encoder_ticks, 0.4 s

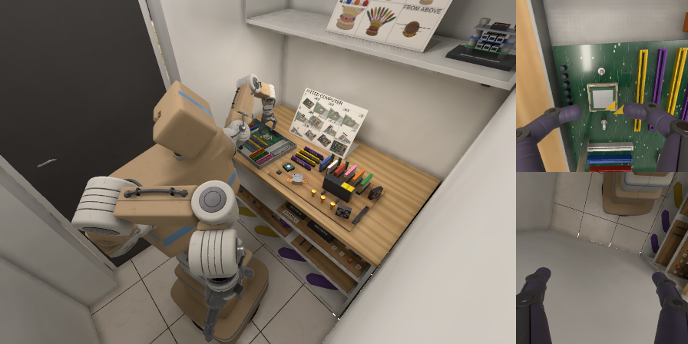R joints 153 4 -146 69 -85 72 35, 404 -243 379, 0 0 -100, 0 100 0, 126, tips 0 -74 146, 0 74 147. L joints 51 123 -115 68 -35 38 123, -100 746 52, 0 1 -100, -31 -95 -1, 46, tips 0 32 130, 0 -31 130. Torso joints 479. Base. Camera 560 -347 953, -40 59 -70, 84 54 -3
3783,2088,387,2830,1086,2862,2447,126,0,-74,146,0,74,147,2630,3446,737,2827,1646,2485,3444,46,0,32,130,0,-31,130,479,0,0,2048

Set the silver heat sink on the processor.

3783,2088,387,2830,1086,2863,2447,126,0,-74,146,0,74,147,2623,3451,745,2832,1642,2488,3443,51,0,35,132,0,-35,133,479,0,0,2048
